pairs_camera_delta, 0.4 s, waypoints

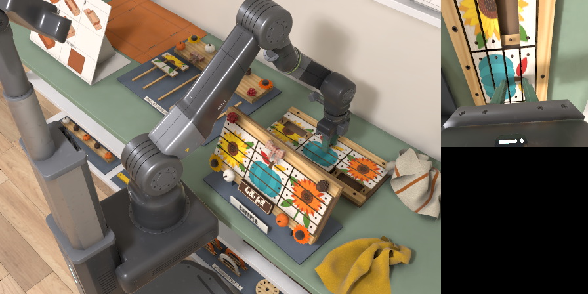R 340 -7 1615, 3 69 72, 70 -53 48, 34. Base. Camera 1229, -2 -68 -73

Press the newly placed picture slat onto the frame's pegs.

position x=-1 y=-2 z=-2 rotation rx=+0.4 ry=-0.1 rz=+0.1 grip=-20
